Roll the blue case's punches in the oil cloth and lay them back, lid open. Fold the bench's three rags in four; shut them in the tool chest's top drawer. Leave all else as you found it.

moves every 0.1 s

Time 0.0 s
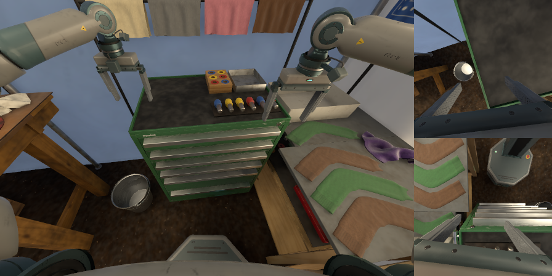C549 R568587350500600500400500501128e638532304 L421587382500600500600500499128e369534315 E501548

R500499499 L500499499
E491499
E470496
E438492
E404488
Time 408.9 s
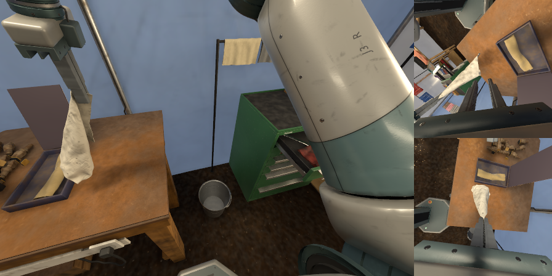C542 R420543334479597513474482595002e519486324 L350557316561571535421553530030e335540217 E485542

R510501507502502489500 L505522501515520494500
R511501507502502489500 L505522501515520493500
R511500507502502489500 L507523502515519493500
R511500507501502490500 L509523503516518494500
R511500507501502489500 L515524506518516494500
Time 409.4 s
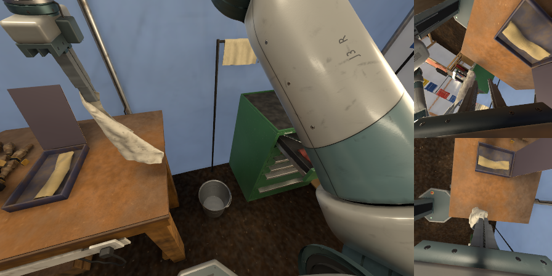C542 R424544337494599515474484595002e513487321 L352566317575559530437550560030e334545219 E485542

R511501507502502489500 L520525509520513494500
R511501507502502489500 L524526512521512493500
R511501507502502489500 L525527513522511493500
R511500507502501489500 L526527513522510493500e500513509
R511500507502501489500 L526527513522510493500e501514511
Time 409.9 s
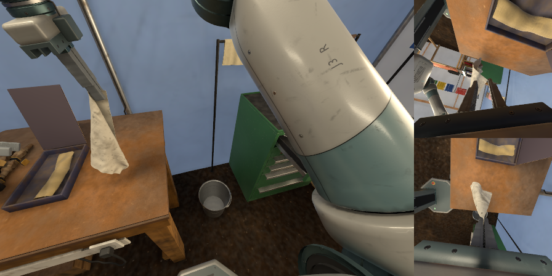C542 R427545341509598517474486596002e506488318 L360577321585543531453535581030e334550221 E485542

R511500507502501489500 L527526513522510493500e501514515
R511500507501502489500 L527526513523510493500e501516519
R511500507501502489500 L526526513523510493500
R510500507501501489500e475518494 L526526512522510493500
R510500506502501490500e478518497 L522523510519509494500
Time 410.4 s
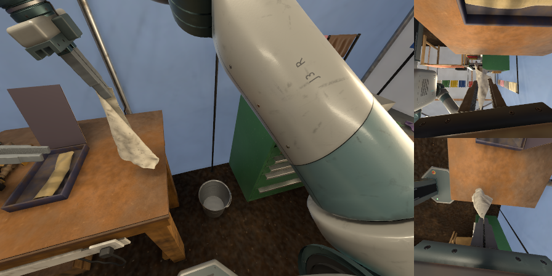C542 R431545344523596518474489596002e498492315 L370587327592526529467512594030e334556227 E485542

R508500504501501492500e481517498 L519518508516507495500
R507500502501501495500e486512499 L513511505
L508505502506502498500
hold
hold
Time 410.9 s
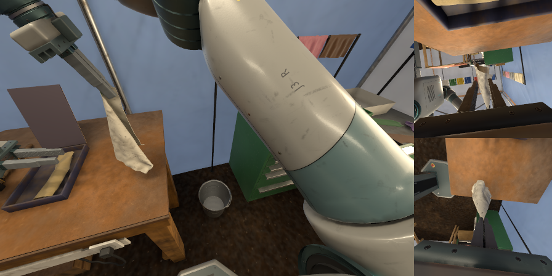C542 R432545345530594518474490596002e495495314 L374592329595517526474500596030e335560232 E485542

hold
hold
hold
hold
L502499499
